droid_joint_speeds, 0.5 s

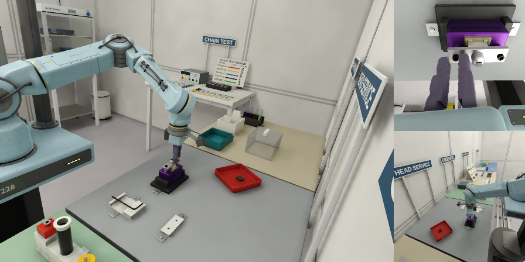R joints -85 71 -71 105 53 79 132, 431 350 96, 0 0 -100, 21 -98 0, 12. Torso joints 576. Camera 824 -240 498, -44 81 -39, 85 51 10

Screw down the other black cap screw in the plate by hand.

[0.17, -0.32, 0.39, -0.04, -0.20, -0.45, -1.73, 0.83, -0.001]
